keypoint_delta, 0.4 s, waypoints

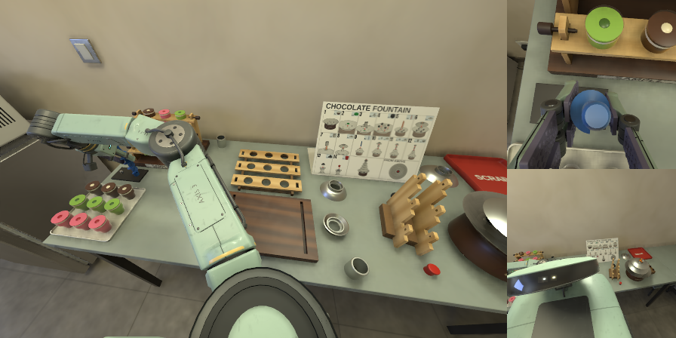R -507 445 504, 3 86 50, 100 -1 -5, 30. Base. Camera 551, 0 71 70, 100 0 0

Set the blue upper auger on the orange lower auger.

R501495500507500500488500501 B500500500
